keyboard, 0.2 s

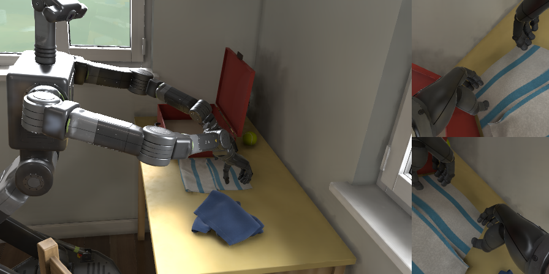R 168 783 1306, -1 100 6, 89 -2 45, 41, tips 15 19 124, 21 75 125, 4 75 125, -13 76 122, -28 77 110. L 134 783 1476, 1 100 0, -100 1 -8, 41, tips 14 -19 124, 21 -75 125, 4 -75 125, -13 -76 122, -28 -77 110. Base. Camera 818, 3 43 90, 100 -8 0

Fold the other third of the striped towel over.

R> d11 w2 k1 q2 l1 L> d10 w2
